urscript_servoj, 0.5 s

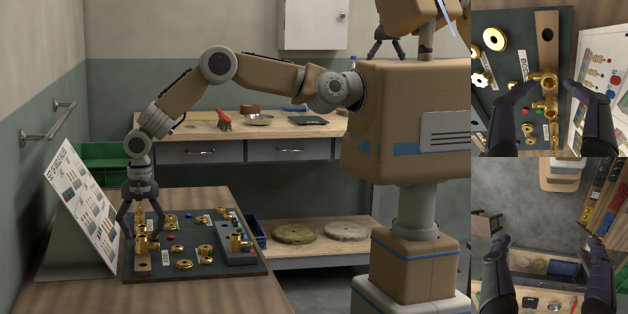R joints 156 -13 -146 64 -62 85 63, 393 -113 452, 0 0 -100, 0 100 0, 126, tips 0 -74 146, 0 74 147. L joints -25 112 -74 68 15 40 7, 72 761 81, 0 0 -100, 15 99 0, 45, tips 0 31 146, 0 -30 147. Torso joints 516. Base. Camera -1324 960 609, 93 -30 -23, -30 -95 1
servoj([2.7176, -0.2235, -2.5517, 1.1216, -1.0884, 1.4906, 1.1064]) # right
rq_move(0) # right
set_thumb([0.000, -0.074, 0.146]) # right
set_index([0.000, 0.074, 0.147]) # right
servoj([-0.4355, 1.9493, -1.2966, 1.1944, 0.2607, 0.7060, 0.1253]) # left
rq_move(164) # left
set_thumb([0.000, 0.031, 0.146]) # left
set_index([0.000, -0.030, 0.147]) # left
set_torso([0.516])
set_base([0.000, 0.000, 0.0000])

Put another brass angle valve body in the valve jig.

servoj([2.7174, -0.2242, -2.5526, 1.1209, -1.0878, 1.4913, 1.1065]) # right
servoj([-0.4590, 1.9245, -1.2624, 1.1802, 0.2428, 0.6935, 0.1173]) # left
rq_move(232) # left
set_thumb([0.000, 0.011, 0.142]) # left
set_index([0.000, -0.008, 0.141]) # left
set_base([0.000, 0.000, -0.0001])
